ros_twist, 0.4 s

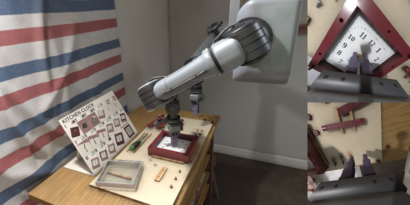R 325 -270 116, 0 0 -100, -3 -100 0, 26. L 366 2 51, 0 0 -100, 50 -87 0, 14. Base. Camera -9 960 697, 41 -83 -37, -90 -42 -6

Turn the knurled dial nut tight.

right_twist: {linear: {x: 0.000, y: 0.000, z: 0.000}, angular: {x: 0.00, y: 0.00, z: 0.00}}
right_gripper: {position: 0.026}
left_twist: {linear: {x: 0.000, y: 0.000, z: 0.000}, angular: {x: 0.00, y: 0.00, z: -1.78}}
left_gripper: {position: 0.000}
cmd_vel: {linear: {x: 0.000, y: 0.000}, angular: {z: 0.000}}
